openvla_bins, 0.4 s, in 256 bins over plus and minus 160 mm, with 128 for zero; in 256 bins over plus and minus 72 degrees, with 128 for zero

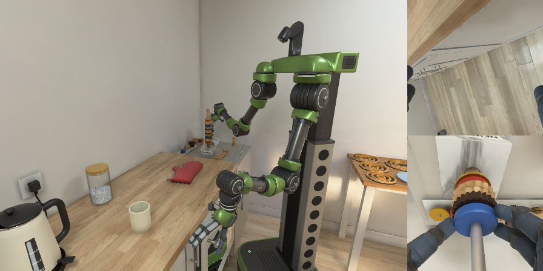R 71 -68 2010, -37 86 34, -27 25 -93, 39, tips 0 -28 145, 12 28 147, -12 27 147. L 13 384 750, -54 82 -18, 60 52 61, 126, tips 0 75 145, 12 -74 147, -12 -74 147. Base. Camera 1513, -1 -96 -28

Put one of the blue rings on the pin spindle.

128 128 129 128 128 128 95 128 124 128 128 132 128 128 132 128 128 128 128 128 128 128 255 128 128 128 128 128 128 128 128 128 128 128 128
